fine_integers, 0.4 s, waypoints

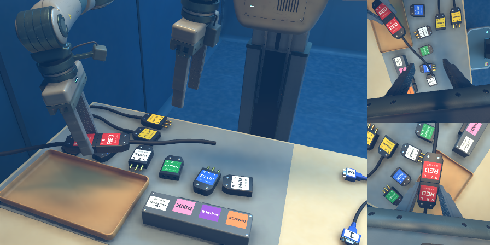R 757 -250 129, -8 14 -99, 89 45 -1, 50. L 625 -74 228, 1 -13 -99, -100 -2 -1, 76. Base. Camera 1201 186 588, -74 -34 -57, -42 91 0
75679,-25040,12888,-15718,-25506,-1075,4968,62543,-7379,22806,21777,-21380,1572,7617,0,0,0

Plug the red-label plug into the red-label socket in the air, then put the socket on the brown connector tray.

78967,-25776,5109,-14372,-26442,-948,3969,62523,-7325,22815,21780,-21377,1559,7617,-9,4,3
